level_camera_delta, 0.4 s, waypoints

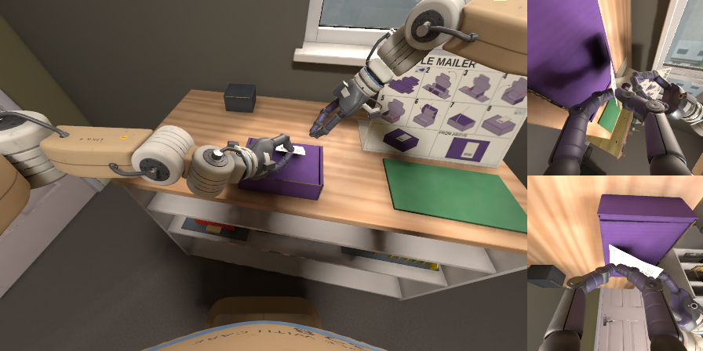R 137 326 429, -52 85 10, -19 0 -98, 0, tips 0 -6 145, 0 8 146. L 65 338 359, 65 41 64, 20 -91 37, 0, tips 0 6 145, 0 -6 146. Base. Head 0 50. Camera 473, 0 77 64, 100 0 0

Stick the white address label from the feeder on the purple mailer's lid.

R448538505501499500500t500503499i500496498 L499515498500500500500t500491495i500513494 B500500500 E499500
